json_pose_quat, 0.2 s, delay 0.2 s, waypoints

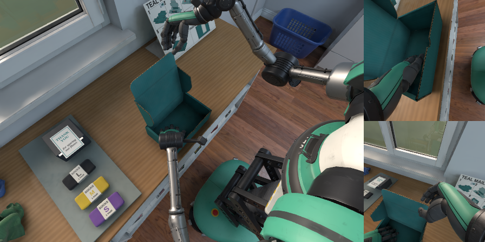R 588 -51 1100, -1 48 -88, 100 1 -1, 20, tips 16 31 123, 21 64 125, 4 66 125, -13 68 121, -28 70 109. L 419 127 795, -17 22 -96, -64 71 27, 32, tips 55 -104 74, 27 -144 97, 4 -158 96, -18 -145 97, -40 -123 85. Base. Camera 248 317 1545, 27 -37 -89, -77 -64 3
{"right": {"position": [0.588, -0.051, 1.100], "rotation": [0.180, -0.682, -0.688, -0.171], "gripper": 0.020, "thumb": [0.016, 0.031, 0.123], "index": [0.021, 0.064, 0.125], "middle": [0.004, 0.066, 0.125], "ring": [-0.013, 0.068, 0.121], "little": [-0.028, 0.070, 0.109]}, "left": {"position": [0.419, 0.127, 0.795], "rotation": [0.038, 0.354, -0.925, -0.133], "gripper": 0.032, "thumb": [0.055, -0.104, 0.074], "index": [0.027, -0.144, 0.097], "middle": [0.004, -0.158, 0.096], "ring": [-0.018, -0.145, 0.097], "little": [-0.040, -0.123, 0.085]}, "base": [0.000, 0.000, 0.000]}

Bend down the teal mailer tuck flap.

{"right": {"position": [0.614, -0.004, 1.072], "rotation": [0.183, -0.688, -0.681, -0.174], "gripper": 0.014, "thumb": [0.016, 0.038, 0.122], "index": [0.021, 0.061, 0.124], "middle": [0.004, 0.064, 0.124], "ring": [-0.013, 0.063, 0.121], "little": [-0.028, 0.065, 0.109]}, "left": {"position": [0.411, 0.134, 0.777], "rotation": [0.073, 0.349, -0.915, -0.191], "gripper": 0.016, "index": [0.027, -0.144, 0.096], "middle": [0.005, -0.127, 0.123], "ring": [-0.017, -0.145, 0.098]}}
